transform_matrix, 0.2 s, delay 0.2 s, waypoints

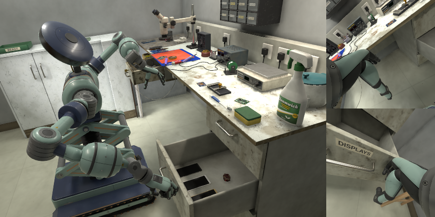R 296 -618 129, 1 0 -100, 92 -38 1, 29, tips 16 17 107, 16 77 108, 6 43 74, -10 40 66. L 452 -29 392, 0 0 -100, -100 0 0, 96, tips 15 12 123, 21 -106 124, 4 -106 125, -13 -107 122. Camera 160 -1258 910, 23 85 -48, 95 -31 -9
right matrix: 0.384 0.923 0.011 0.296 0.923 -0.385 0.005 -0.618 0.009 0.008 -1.000 0.129; gripper: 0.029; thumb: 0.016 0.017 0.107; index: 0.016 0.077 0.108; middle: 0.006 0.043 0.074; ring: -0.010 0.040 0.066
left matrix: 0.001 -1.000 0.000 0.452 -1.000 -0.001 0.000 -0.029 0.000 0.000 -1.000 0.392; gripper: 0.096; thumb: 0.015 0.012 0.123; index: 0.021 -0.106 0.124; middle: 0.004 -0.106 0.125; ring: -0.013 -0.107 0.122

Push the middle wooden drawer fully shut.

right matrix: 0.423 0.906 -0.014 0.391 0.905 -0.424 -0.046 -0.618 -0.048 0.006 -0.999 0.129; gripper: 0.028; index: 0.016 0.079 0.107; middle: 0.006 0.043 0.075
